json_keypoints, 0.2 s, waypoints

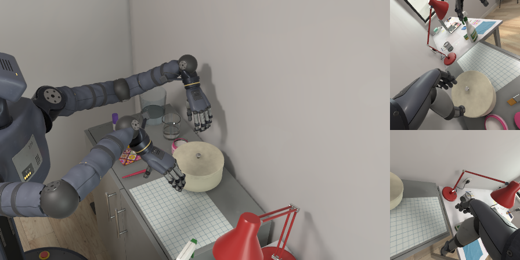R 546 74 1063, 0 0 -100, 100 0 0, 96, tips 15 -12 123, 21 106 124, 4 106 125, -13 107 122, -28 104 102. L 549 421 1020, 0 -1 -100, -64 77 -1, 58, tips 15 -10 124, 21 -83 125, 4 -82 125, -13 -83 122, -28 -85 109. Camera 897 -962 2169, -19 75 -64, 96 27 3
{"right": {"points": [545.9, 74.2, 1183.1, 487.8, 74.1, 1063.1, 603.8, 74.2, 1063.0], "thumb": [14.9, -12.0, 123.1], "index": [21.1, 105.6, 124.2], "middle": [3.9, 106.3, 125.3], "ring": [-12.6, 106.7, 121.6], "little": [-28.2, 104.3, 102.2]}, "left": {"points": [548.7, 422.1, 1140.1, 524.1, 451.0, 1019.9, 573.8, 391.6, 1020.4], "thumb": [14.6, -10.3, 123.7], "index": [21.5, -83.2, 124.9], "middle": [3.6, -82.5, 125.1], "ring": [-12.6, -83.4, 121.9], "little": [-27.7, -85.0, 108.9]}}

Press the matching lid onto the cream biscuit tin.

{"done": true}
